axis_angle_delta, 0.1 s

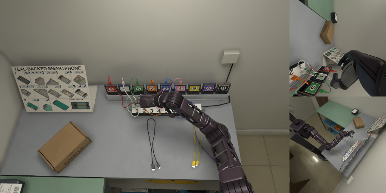R 319 -658 258, 17 -69 -71, 99 14 10, 14, tips 14 21 90, 14 58 92, 5 37 63, -9 34 56, -18 33 50. Base. Camera 324 -77 1240, -1 -52 -85, -98 15 -8

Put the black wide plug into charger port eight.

position: 3.2 4.7 -4.4; rotation: 0.88 0.00 0.47 14.0; gripper: 1.4; thumb: 0.0 0.0 0.0; middle: 0.0 0.0 0.0; ring: 0.0 0.0 0.0; little: 0.1 0.0 -0.1
base: 0.0 0.0 0.0
